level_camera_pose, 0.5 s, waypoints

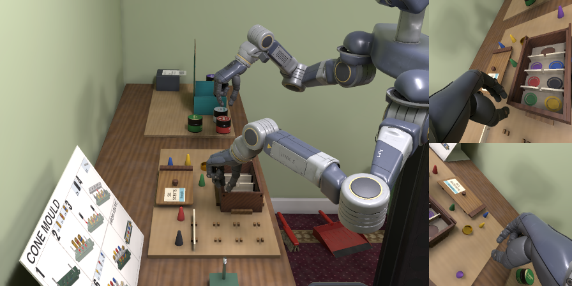R 59 538 1478, 0 100 0, -95 0 -31, 6, tips 15 32 125, 16 61 125, 6 43 75, -10 40 66, -21 39 60. L 53 653 1134, -3 100 4, 69 5 -72, 15, tips 15 -32 124, 23 -61 125, 6 -62 125, -10 -41 66, -22 -39 59. Base. Camera 755, 2 42 91, 100 -4 0
R515634620500600500405500469006t500500500i500500500m500500500r500500500l500500500 L513663533497600504569505428015t500500500i500500500m500500500r500500500l500500500 B500500500

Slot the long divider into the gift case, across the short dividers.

L500669515499600501597501477015i500500501r500500499
